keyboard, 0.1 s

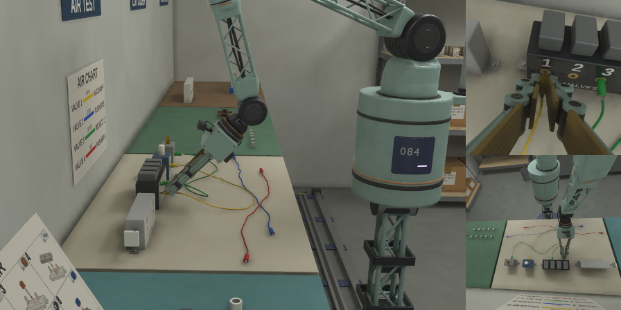R -171 568 1626, -69 73 -1, -1 0 100, 11. Base. Camera 1484, 0 27 96, 100 -2 0

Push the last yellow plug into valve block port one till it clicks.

> a4 x11
